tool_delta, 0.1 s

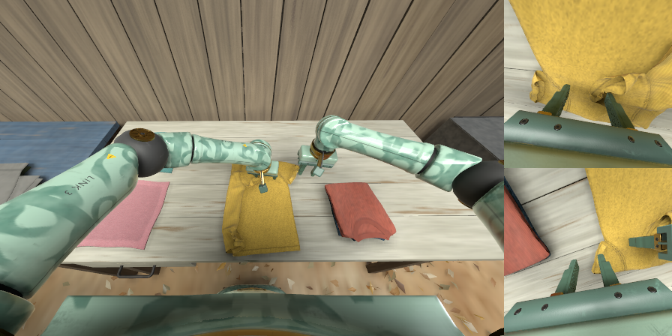R 203 500 370, -5 99 9, -99 -6 10, 36. L 55 565 400, 18 94 31, -97 11 22, 65. Base. Head 0 52. Camera 1380, 0 79 61, 100 0 0

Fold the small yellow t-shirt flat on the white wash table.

R483503505501498513506 L501500486499502500500 B500500500
